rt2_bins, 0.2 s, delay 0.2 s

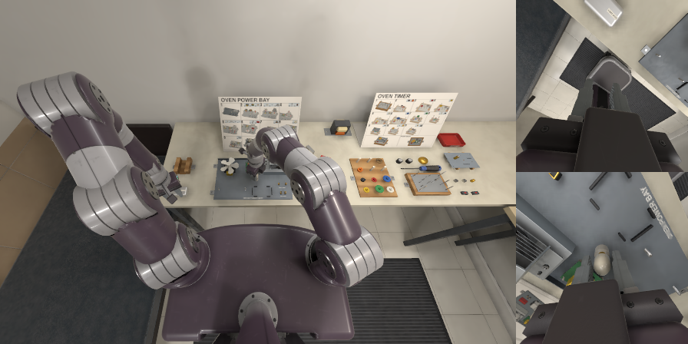R 480 8 52, 0 0 -100, -85 53 0, 33. L 307 327 207, 0 0 -100, 47 -88 0, 29. Base. Camera 10 1 910, 50 0 -87, -1 -100 0

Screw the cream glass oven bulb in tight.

0 128 128 127 127 126 214 164 128 128 128 128 128 128 175 128 128 128
